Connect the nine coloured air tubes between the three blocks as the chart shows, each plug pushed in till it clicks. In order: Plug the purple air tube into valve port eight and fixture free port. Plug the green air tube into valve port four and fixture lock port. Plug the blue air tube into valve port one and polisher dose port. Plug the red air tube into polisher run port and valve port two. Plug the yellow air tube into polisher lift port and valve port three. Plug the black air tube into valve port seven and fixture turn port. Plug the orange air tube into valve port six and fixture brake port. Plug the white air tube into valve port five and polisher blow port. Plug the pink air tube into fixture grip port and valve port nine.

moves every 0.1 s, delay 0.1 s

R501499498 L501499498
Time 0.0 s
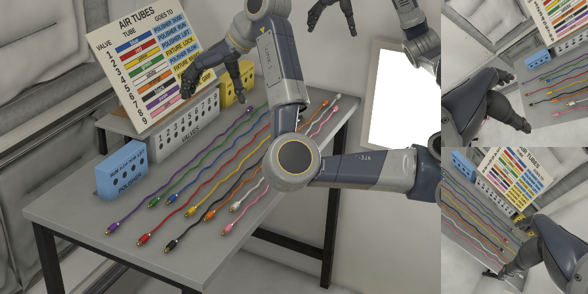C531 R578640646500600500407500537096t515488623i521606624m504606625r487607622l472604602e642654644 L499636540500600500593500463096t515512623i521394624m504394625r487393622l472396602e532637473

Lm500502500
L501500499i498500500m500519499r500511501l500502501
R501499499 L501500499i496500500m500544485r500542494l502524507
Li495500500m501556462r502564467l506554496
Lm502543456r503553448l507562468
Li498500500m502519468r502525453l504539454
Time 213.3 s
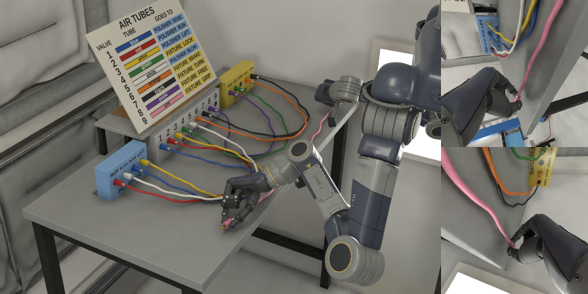C531 R593721693546564561420500560002t515536624i516560625m507545562r490543556l478541551e665712645 L505721542454564439580500440002t515465624i516442626m507455563r490457556l478458551e568703484

R489481505499496499500 L495481515499504499500t502485495
R482474509499493497500 L491474526499507499500
R475471511498491497500t502515495i503484494 L487471534499508499500t502484495i502516494
R471469513498489497500t502518493i503481493 L485470539499509498500t502481493i502519492e459499536
R470471513498488497500t502521492i504478491 L486472543499511498500t503478492i503522491e453488532
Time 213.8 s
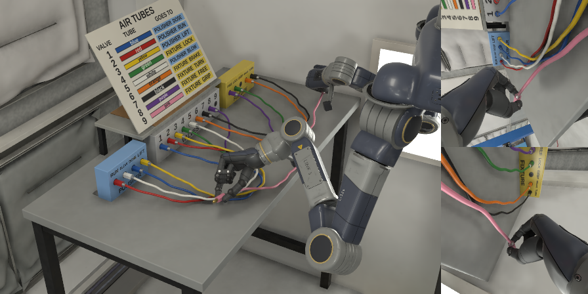C531 R584709698541565564414505550001t515536624i516560625m507545562r490543556l478541551e655711652 L501709555449565443573497432002t515465624i516442626m507455563r490457556l478458551e560707496

R470474512497487497500t503524490i505475489 L486474546500512499500t504475490i505524490
R469479511497485498500t503526488i505473487 L488479548500513499500t504473488i505527487
R469483512497484498500t504529486i506470485 L489483550500514498500t504471486i504530484
R471486512497484498500e489480520 L491486551501515498500i506530485
R472488511497484499500t503528487e492481517 L492489551501515499500
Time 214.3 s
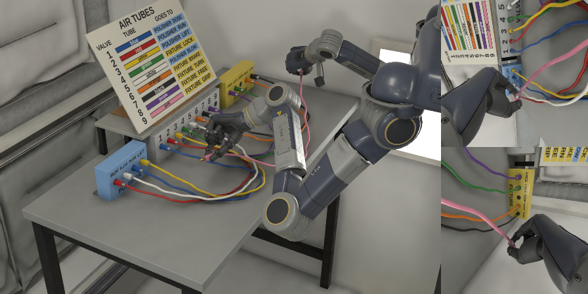C531 R566697706527567570404512525000t515537624i516559625m507545562r490543556l478541551e643699670 L494697583440566455555493417001t515464624i516442626m507455563r490457556l478458551e538698515

R473491510497483500500e495485513 L495491552501516499500
R475493509497482500500 L497493552501516499500
R477495509497481500500 L499495552502517499500
R479496508497481501500 L501497551502517499500e490486521
R481498506497481502500 L503499551502517500500
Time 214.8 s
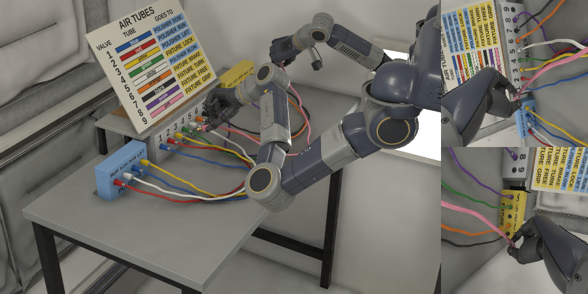C531 R550694712504571571401514491000t515537624i516559625m507545562r490543556l478541551e640691677 L493694613432569476527493404001t515464624i516442626m507455563r490457556l478458551e529690530

R483500506497481503500 L505500550502517500500
R484502505497481503500 L507502549502518500500
R486503504498481503500 L508504548503518500500
R487505503499481504500 L509506546503517501500
R487507503500482505500 L509508545503517501500
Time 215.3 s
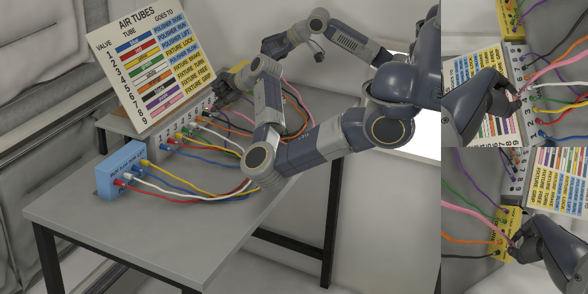C531 R539695715473573563412508453000t515537624i516559625m507545562r490543556l478541551e641688679 L498695645428569503492496400001t515464624i516442626m507455563r490457556l478458551e527683545

R488509502500482505500 L509510545503517501500e500492519
R489511501500481505500 L509512544503517502500e501491519
R489514502501482505500 L509515541503516502500
R490518502502484505500 L509519538502515502500
R491521501502485505500t504525489i505473487 L507522535502514503500
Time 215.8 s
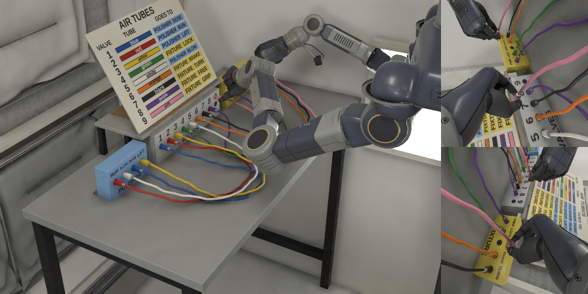C531 R532701717449569551430502429000t515537624i516559625m507545562r490543556l478541551e639689679 L504701668431568525466499406001t515464624i516442626m507455563r490457556l478458551e529680554

R491522500502487505500t503517494i503480492r500500499l500501499 L506524530502512503500
R493523500502490504500t502512496i502485495 L503525521502508502500
R495521500501494502500 L501523513502505501500
R497515500501497501500 L500518504501503501500
R499509499501499500500l500500501 L499511499t505474489i505527487
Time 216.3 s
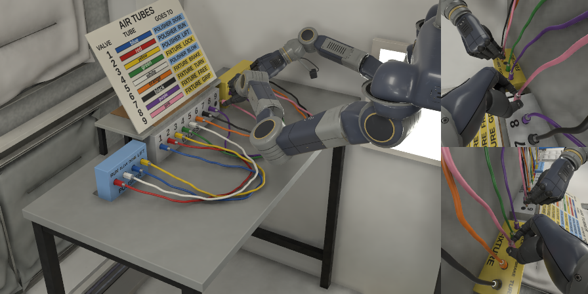C531 R528713718436564542444499417001t515536624i516560626m507545562r490543555l478542550e634691676 L507713682434565537451500413001t515464624i516442626m507455563r490457556l478458551e534679564

Lt503482493i503519492
R501500498 L500501498t503487496i502514495
hold
hold
hold
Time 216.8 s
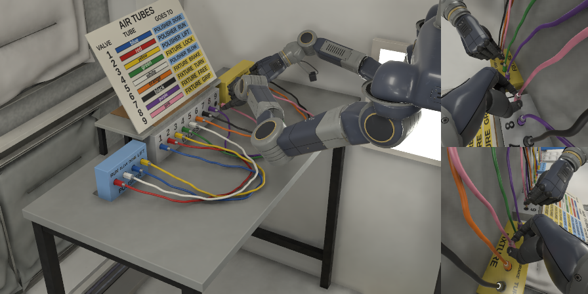C531 R528715718436564542445500417001t515536624i516560626m507545562r490543555l478542551e634692675 L506715682434564538450500413002t516465624i516442626m507455563r490457556l478458551e534680564

hold
R500499498
R499498497 L501499497
hold
L501499498
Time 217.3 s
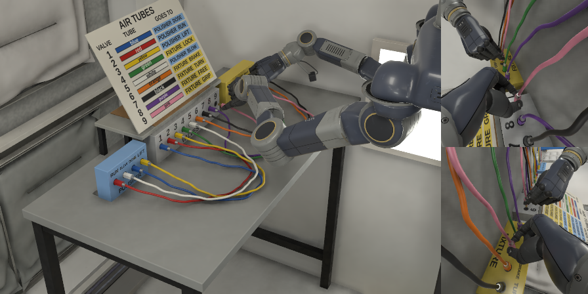C531 R527715718436564542445500417001t515536624i516560626m507545562r490543555l478542551e633692675 L506715682434564538450500413002t516465624i516442626m507455563r490457556l478458551e534680564

R501499499
hold
hold
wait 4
Lt501485495
hold
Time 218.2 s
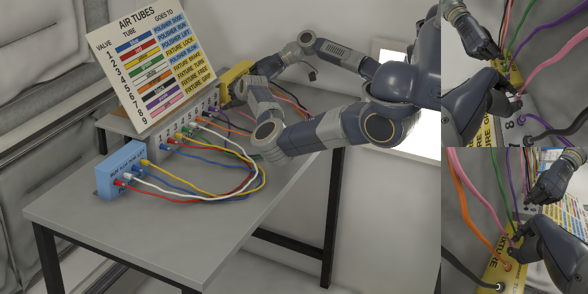C531 R527715718436564542445500417001t515536624i516560626m507545562r490543555l478542551e633692675 L506715682434564538450500413002t516465624i516442626m507455563r490457556l478458551e534680563

hold
hold
hold
R499499500498500497500 L498499499499502497500
R497499502497501495500 L496498500498504496500
R497499502498501496500 L496497501499503497500
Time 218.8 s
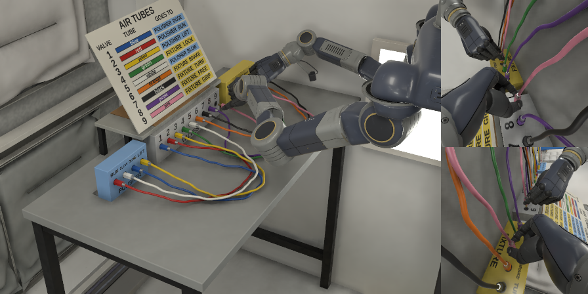C531 R527715718437566541445500417001t515536624i516560626m507545562r490543555l478542551e633691676 L506715682435566538449500414002t516465624i516442626m507455563r490457556l478458551e534680564

R498500500 L496498501
R497499500 L495498501
R496498501 L496498501
R497498501 L498499500
L499499499
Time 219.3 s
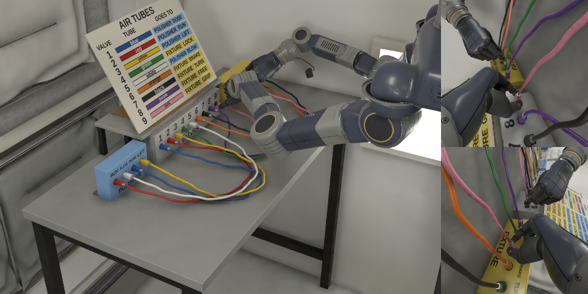C531 R525715719440569541444500417001t515536624i516559626m507545562r490543555l478542551e630688678 L503715683438568539447500415002t516465624i516442626m507455563r490457556l478458551e534677566

Rt500514495i503483494 Lt500484494i502516494
Rt501517494i504480492 Lt500481493i503519493
Rt501522491i504476489 Lt501476490i504523490
R497499501t502525489i504474487 L497499500t502474489i505526488
R495499502500499500500t501518493i501481492 L494499501500501501500t502471487i505528486
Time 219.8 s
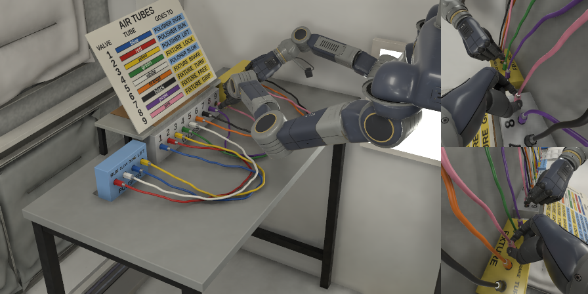C531 R525715720440569541444500417001t516536624i518559626m507545562r490543555l478542551e629688678 L503715684438568539447500415002t516465624i516442626m507455563r490457556l478458551e534677567

R492499502t501515495i499485494 L492499503t502470487i504530485
R491499504t502518494i501482493 L491499503
R490498505t502521492i502479491 L490498503t502471487
R491499505t502525490i502477489 L488498504
R494500504t503527489i499474487
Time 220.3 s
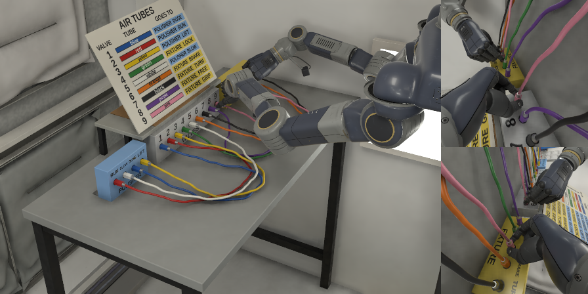C531 R522714722439569540445500417000t516536624i526557625m507545562r490543555l478542551e624684679 L501715685438568539446500416001t518465624i517442626m507455563r490457556l478458551e536675570

R497502502t503530487i494472485 L493499501
R500501500t506529487e504500502 L497500499
R504501498t508529487i503472486 L501500497
R505500497t510530486 L502500497e496500494
L502500497
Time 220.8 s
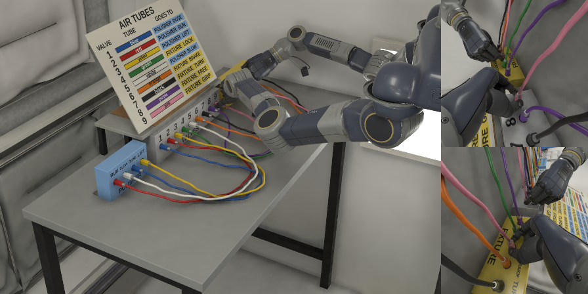C531 R522715721440569540445500417000t512536624i517558625m507545562r490543555l478542551e626685679 L501715685438568540446500416001t518465624i516443626m507455563r490457556l478458551e535675569

R502499499t510523491i503479491 L500499498
R500498500t511524490i504478490 L498499499
Rt511527488i503475488
R500499499t510530486i503472485 L498499499
Rt511530486i506473486
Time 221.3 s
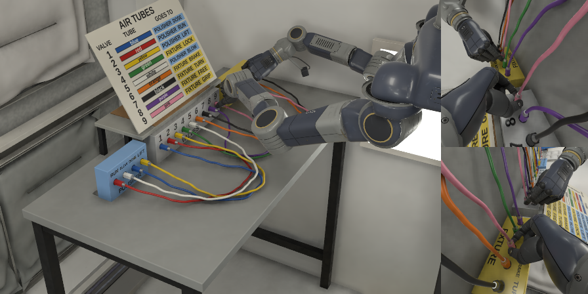C531 R522715721439569540445500417001t513536624i516558625m507545562r490543555l478542551e626685679 L501715685438568540446500416001t517465624i516443626m507455563r490457556l478458551e535675569

Ri504472486
Rt508521492i503481492
Rt503507498i502493498 Lt502470486
Rt499499500i499501500
Rt499498500i497502500
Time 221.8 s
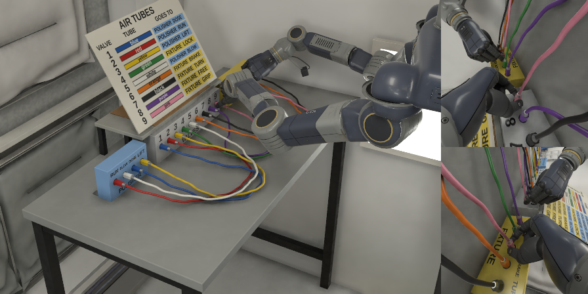C531 R522715721439569540445500417001t514536624i520558625m507545562r490543555l478542551e626685679 L501715685438568540446500416001t518465624i516443626m507455563r490457556l478458551e535675569

Rt500497500i499503500
R501499498500499501500t501496500i500503500
R501499498501498502500t500497500
R502500497502497503500t500497500i499501500m500499502r500499502l500499501
R503500496503496504500t501498500m500499505r500497503l501498504
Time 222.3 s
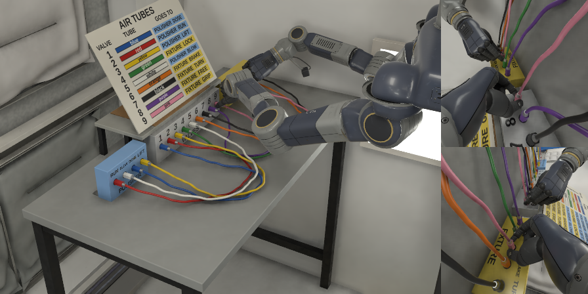C531 R522715721438568540446500416008t513531624i517563626m507545562r490543555l478542551e626686679 L501715685438568540446500416001t518465624i516443626m507455563r490457556l478458551e535675569

R503500497t501499500i498500500m500499506r500499505
Rm500500505r500499503l501498505
Rt501500500r500499506l500500503
Rm500500502r500499505l500500503
Rm500500502l500500502
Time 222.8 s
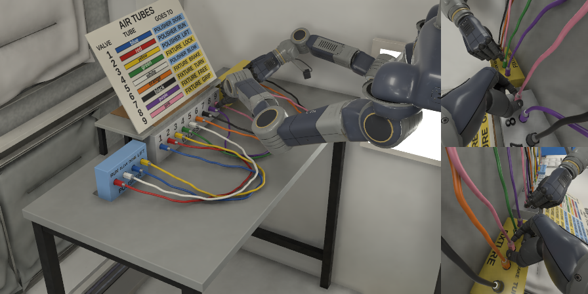C531 R523715721434564539449500414009t515530624i515564626m507544569r490540562l478540557e628687678 L501715685438568540446500416001t518465624i516443626m507455563r490457556l478458551e535675569

Rm500500502r500500502
Rm500500502r500500502l500500501
R500500499m500500502l501500501
Rm499500502 Lt503470487
Rm499500502
R500499499l500499501
Rm500500501
Rt500505500i500494500
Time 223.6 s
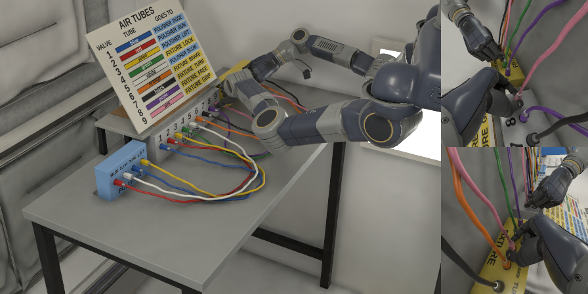C531 R523716721434564539449500414009t515530624i515564626m506544573r490540566l479539559e627687678 L501715685438568540446500416001t518465624i516443626m507455563r490457556l478458551e535675569

Rm500500501
Rt500505500i501494500
Ri500498500
Rt501511497i502487496m500500499r500500499l500500499
Rt502522492i504477490m500500497r500500497l501500497
Rt504530486i507469484
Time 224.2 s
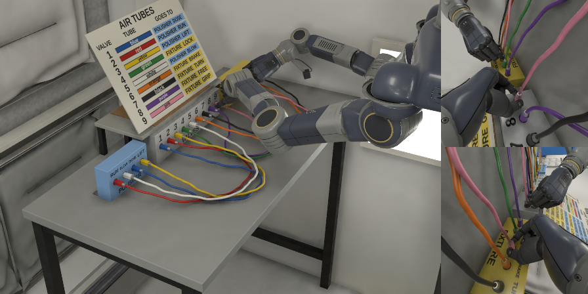C531 R523715721434564539449500414002t515534625i516558626m506544574r490540566l479539559e627687678 L501715685438568540446500416001t518465624i516443626m507455563r490457556l478458551e535675569

Rm500500497r500500497
Rt504530486i505469484m500500497r500500497l501500497
Rm500500497
Rm500500497r500500497
Rm500500497r500500497l500500498
hold
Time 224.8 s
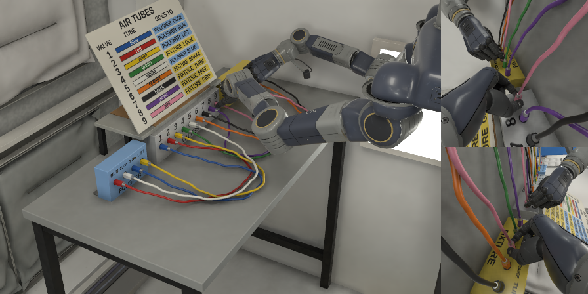C531 R523716721434564539449500414001t514535624i516557626m506544568r491540561l480539555e627687678 L501715685438568540446500416001t518465624i516443626m507455563r490457556l478458551e535675569

R500499499499500500500m500500497r500501497l500501498
R500499498498502498500
R498498499499503497500m500500497r499501498l500501499
R494498502
R492498504
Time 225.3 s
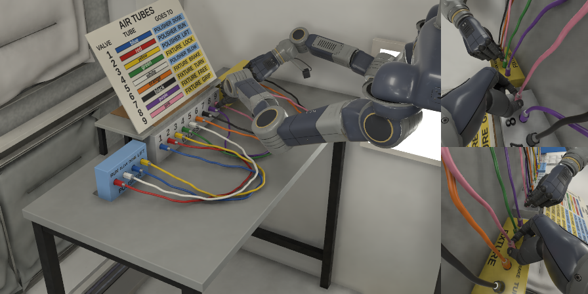C531 R523715721437567539447500415001t514535624i516557626m506544565r491541557l479540552e627686678 L501715685438568539446500416001t518465624i516443626m507455563r490457556l478458551e535675569

R490498505m500501498r500501499l500501499
R491498505
R492499505
R495500503i506469484r500502499l500501499
R500500499
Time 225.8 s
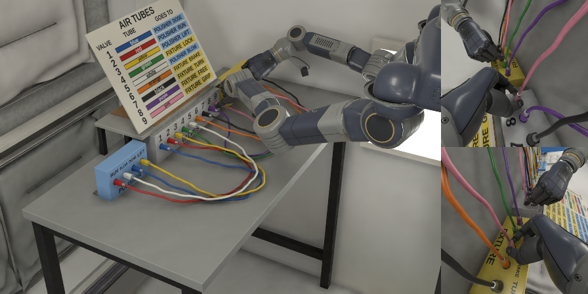C531 R522715721438568539447500415001t518535624i516558626m506545562r490541556l478541551e624684679 L501715685438567540446500416001t518465624i516442626m507455563r490457556l478458551e535675569

R503501498
R503501497
hold
R499500499
R498500499
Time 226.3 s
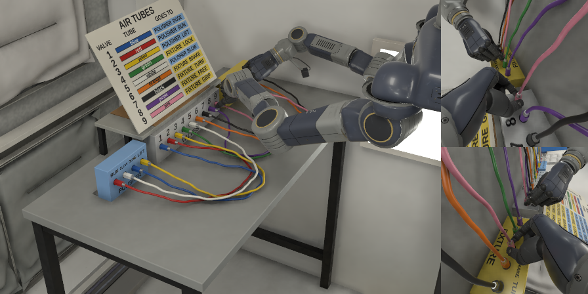C531 R522715721437567540447500415001t516535624i516558626m506545562r490543556l478542550e626686678 L501715685438568540446500416001t518465624i516443626m507455563r490457556l478458551e535675569

R498500499
hold
hold
R500500499 L500500499
hold
hold
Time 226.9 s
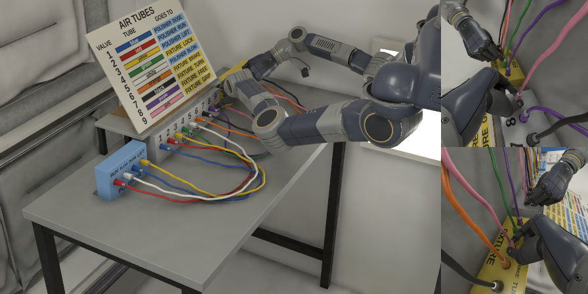C531 R522715721437567540447500415001t516535624i516558626m506545562r490543556l478542550e626686678 L501715685438568540446500416001t518465624i516443626m507455563r490457556l478458551e535675569

hold
Rt502519493i503481492 Lt502481493i503519492
Rt500503499i500497499 Lt500497499i500503499
Rt500499500i500501500 Lt500501500i500499500
Rt500498500i500502500 Lt500502500i500497500
Rt500497500i500503500 Lt500503500i500497500
Rt500494500i500506500m500500502r500499501l500499501 Lt499505500i499494500m500500502r500501501l500501501
Ri499506500m500497504r500499502l501497503 Lt498505500r500501502
